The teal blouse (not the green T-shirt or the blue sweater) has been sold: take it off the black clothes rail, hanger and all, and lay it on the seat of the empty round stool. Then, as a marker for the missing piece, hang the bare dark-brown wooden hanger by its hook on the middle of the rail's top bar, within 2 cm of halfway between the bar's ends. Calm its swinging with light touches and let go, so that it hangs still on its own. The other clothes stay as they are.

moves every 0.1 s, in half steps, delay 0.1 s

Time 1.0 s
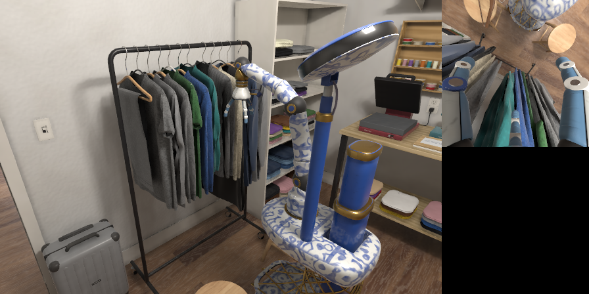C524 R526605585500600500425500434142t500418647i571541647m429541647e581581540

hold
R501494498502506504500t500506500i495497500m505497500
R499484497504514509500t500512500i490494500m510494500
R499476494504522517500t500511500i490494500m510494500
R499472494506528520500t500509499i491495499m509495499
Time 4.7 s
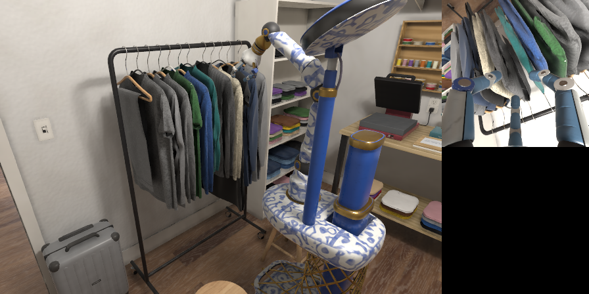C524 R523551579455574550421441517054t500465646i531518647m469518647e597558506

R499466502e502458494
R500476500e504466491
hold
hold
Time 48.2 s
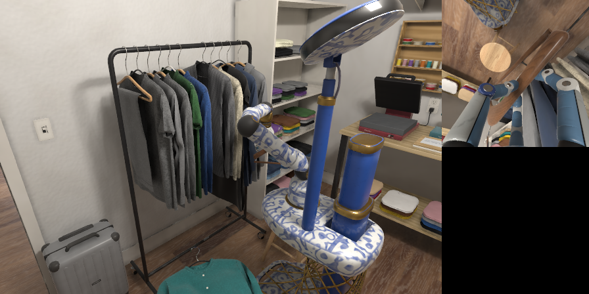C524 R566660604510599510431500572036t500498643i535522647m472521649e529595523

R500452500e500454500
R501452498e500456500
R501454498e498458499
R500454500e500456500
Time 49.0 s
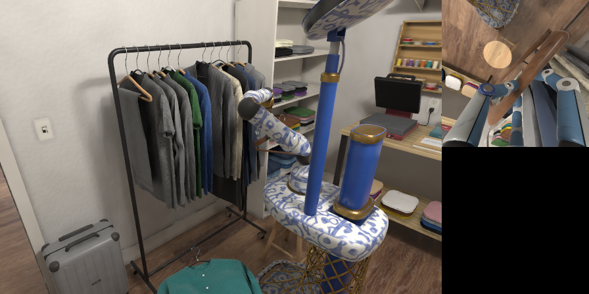C524 R566641604510599510431500572036t500498643i535522647m472521649e529577523

R500478500e497476501
R500486500e500488500
hold
hold
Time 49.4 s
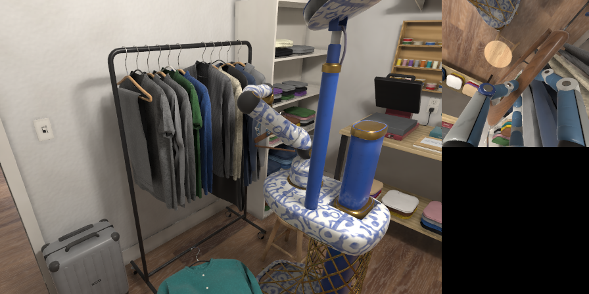C524 R566637604510599510431500572036t500498643i535522647m472521649e528571523

hold
R491486477496490502500
R480474454491478506500
R469466433486468510500e529468447
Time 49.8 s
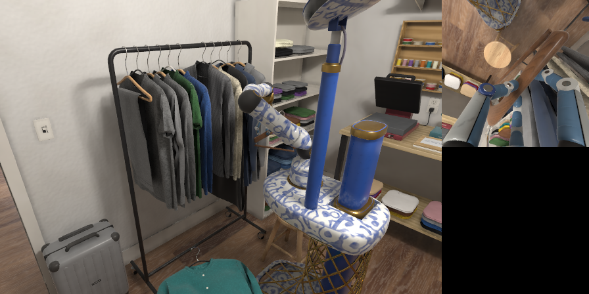C524 R564635601508599508427500569036t500498643i535522647m472521649e529570521

R465462425484464511500e534468443
R460458415482460513500e540468438
R458454409481456514500e545468436
R456452405479454515500e549470441
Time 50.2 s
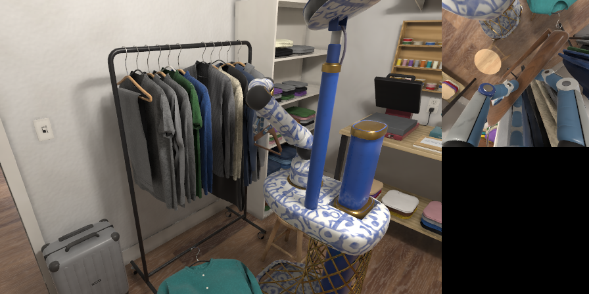C524 R556628585498600498412499547036t500498643i535522647m472521649e536563509

R454454404478454517500e549474446
R455454407479454515500e548478450
R457452411479454515500e548480459
R466450424480452513500e557472475
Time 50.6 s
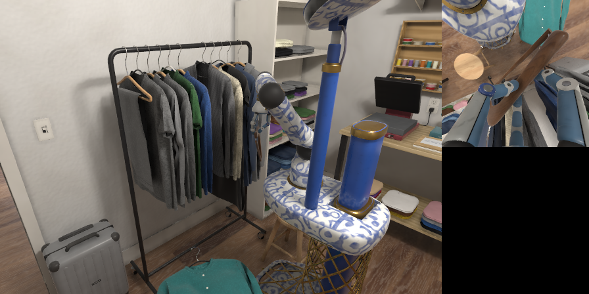C524 R546618565491598482402494517036t500498643i535522647m472521649e546558496

R476450442482450510500e573456494
R489448472487448506500e569452518
R504446498491448504500
R512444515493450500500
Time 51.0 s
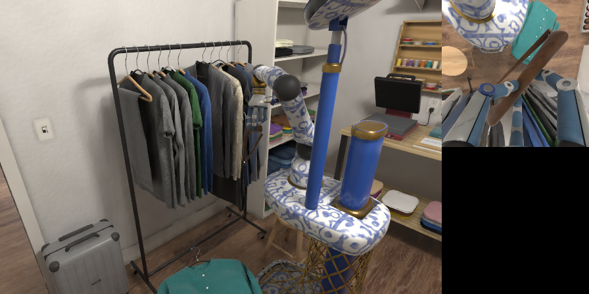C524 R542608555494595469402488482036t500498643i535522647m472521649e559551494

R515444521496448500500
R513442525498448499500
R504438531502452501500
R480430549509466508500
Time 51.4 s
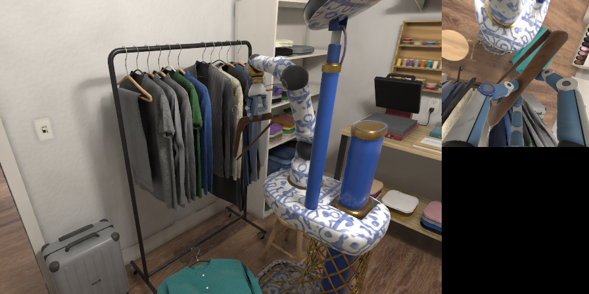C524 R545597559506594466413488452036t500498643i535522647m472521649e568544503

R455424566518480516500
R438422574524492522500e511492561
R433424576527498524500e485502552
R430424576526500526500e463510547
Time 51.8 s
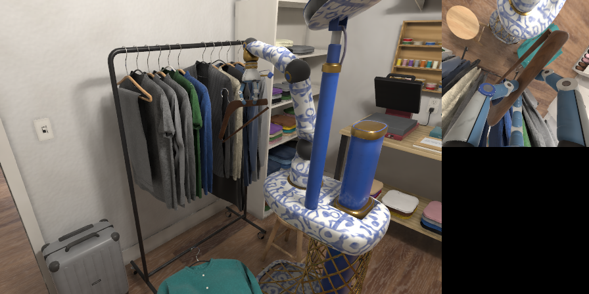C524 R536580573501598479425487436036t500498643i535522647m472521649e573541516

R430422576526500526500e453516548
R432420573528502527500e455518552
R435420572529502528500e463520557
R432436577533500530500e475518550
